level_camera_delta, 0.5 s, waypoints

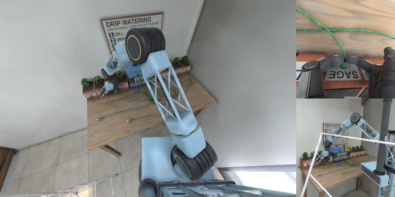R -338 747 624, -17 98 10, -89 -10 -45, 7, tips 0 -17 158, 30 114 165, 0 13 159, -30 116 165. Base. Head -2 54. Camera 1605, 0 81 59, 100 0 0

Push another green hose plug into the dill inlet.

R511481444500482500510t500495500i500510492m500507501r500509493 B499500501
